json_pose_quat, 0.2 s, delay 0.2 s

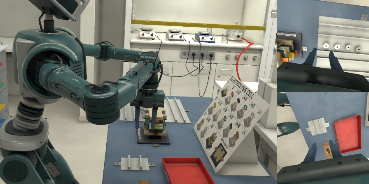R 356 -258 171, 0 0 -100, 99 -13 0, 42. L 450 219 95, -1 0 -100, 25 97 0, 42. Base. Camera 128 -1343 619, 17 94 -29, 99 -16 5
{"right": {"position": [0.356, -0.258, 0.171], "rotation": [0.002, -0.753, -0.658, 0.001], "gripper": 0.042}, "left": {"position": [0.450, 0.219, 0.095], "rotation": [0.004, -0.128, -0.992, 0.002], "gripper": 0.042}, "base": [0.000, 0.000, 0.000]}

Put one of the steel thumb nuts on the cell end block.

{"right": {"position": [0.356, -0.258, 0.170], "rotation": [0.001, -0.753, -0.658, 0.001]}, "left": {"position": [0.448, 0.234, 0.049], "rotation": [0.004, -0.063, -0.998, 0.002]}}
